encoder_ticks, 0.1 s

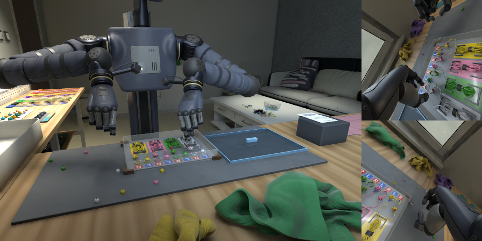R joints 72 50 -75 124 45 -85 71, 506 -162 105, 0 0 -100, 100 0 0, 11, tips 17 29 106, 17 66 108, 6 43 74, -10 40 66, -21 39 60. L joints 55 34 -63 120 38 -83 32, 497 69 69, 10 14 -99, -81 59 0, 10, tips 15 -29 125, 15 -65 126, 7 -44 75, -10 -40 66, -21 -39 60. Torso joints 551. Base. Camera 1110 -147 324, -91 28 -30, 29 96 -2
2862,2614,1195,3461,2564,1079,2860,11,17,29,106,17,66,108,6,43,74,-10,40,66,-21,39,60,2670,2440,1335,3411,2481,1102,2418,10,15,-29,125,15,-65,126,7,-44,75,-10,-40,66,-21,-39,60,551,0,0,2048

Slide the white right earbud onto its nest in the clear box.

2862,2615,1195,3461,2563,1079,2860,11,17,29,106,17,65,108,6,43,75,-10,40,66,-21,39,60,2656,2446,1311,3400,2458,1134,2423,11,16,-28,125,15,-65,126,7,-44,75,-10,-40,66,-22,-39,59,551,0,0,2048
